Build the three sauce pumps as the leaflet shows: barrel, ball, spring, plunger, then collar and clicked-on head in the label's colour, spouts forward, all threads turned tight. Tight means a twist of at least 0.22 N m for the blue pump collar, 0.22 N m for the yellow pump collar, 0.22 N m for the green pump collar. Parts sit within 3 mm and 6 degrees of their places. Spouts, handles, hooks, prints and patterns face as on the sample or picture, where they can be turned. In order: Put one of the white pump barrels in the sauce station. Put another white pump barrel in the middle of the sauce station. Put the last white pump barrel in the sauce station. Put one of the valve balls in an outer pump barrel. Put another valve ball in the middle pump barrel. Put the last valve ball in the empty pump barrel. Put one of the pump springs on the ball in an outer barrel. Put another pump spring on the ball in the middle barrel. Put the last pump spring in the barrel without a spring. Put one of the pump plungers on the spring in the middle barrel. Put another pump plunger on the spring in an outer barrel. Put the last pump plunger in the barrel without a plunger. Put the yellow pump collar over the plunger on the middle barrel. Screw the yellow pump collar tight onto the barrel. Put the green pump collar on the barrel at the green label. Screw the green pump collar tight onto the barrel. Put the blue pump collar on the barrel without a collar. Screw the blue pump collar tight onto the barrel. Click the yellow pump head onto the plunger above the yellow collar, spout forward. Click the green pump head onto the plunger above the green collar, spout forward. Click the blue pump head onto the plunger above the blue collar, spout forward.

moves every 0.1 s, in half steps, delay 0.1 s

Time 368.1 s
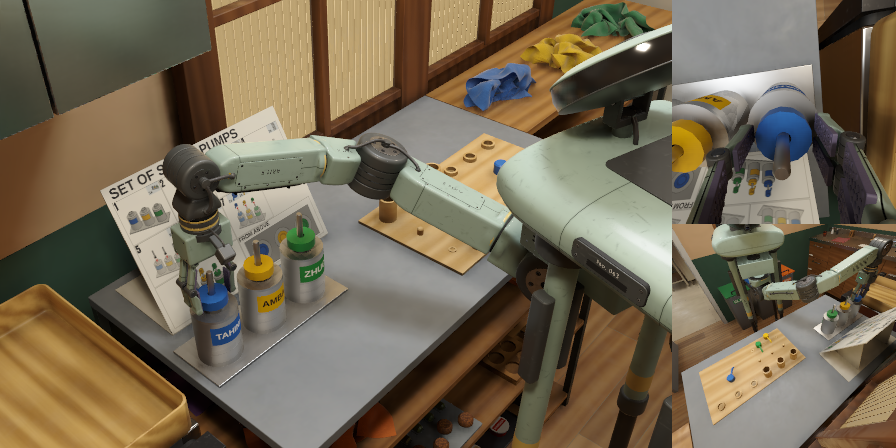C537 R440722497500600500439500421061e512690543

R500500500500384500500
R500500498500386500500
R500500500500422500500
R500500500500468500500
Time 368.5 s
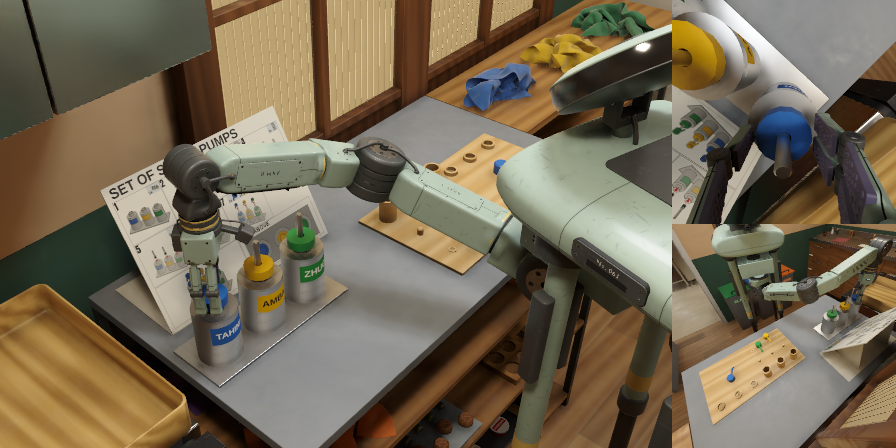C537 R440722497500600500516500401061e511691543

R500500500500494500500
hold
R500500500500500500488
hold
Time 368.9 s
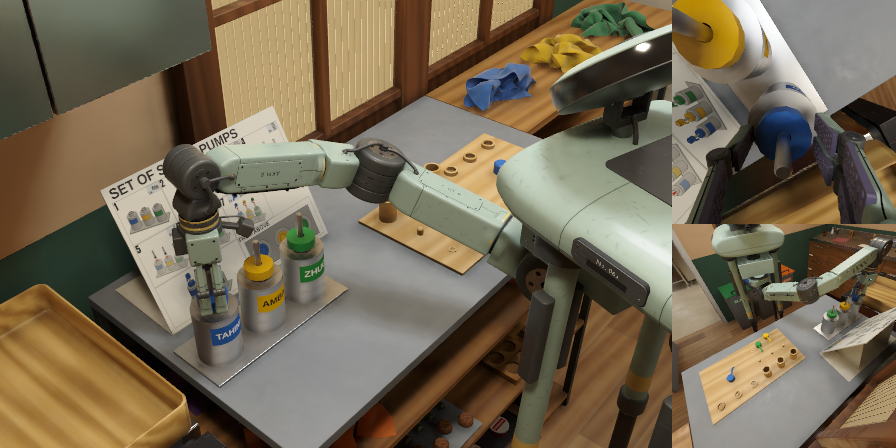C537 R440722497500600500523500403061e511691543

hold
hold
R500500500500504500500
R500500500500538500500
